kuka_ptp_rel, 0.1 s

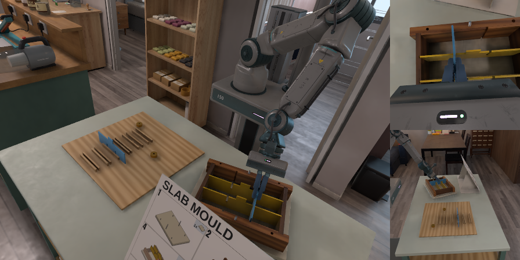R joints -75 52 -40 121 -27 -21 -116, 500 330 892, 57 22 -79, 36 -93 0, 3. Torso joints 591. Base. Camera 1005 471 1454, -63 -50 -59, -67 74 9

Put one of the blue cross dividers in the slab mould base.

PTP_REL {A1 0.07, A2 0.24, A3 0.11, A4 0.01, A5 0.39, A6 -0.21, A7 -0.28}
GRIP(0.4)
SET_torso({t1 -0.8})
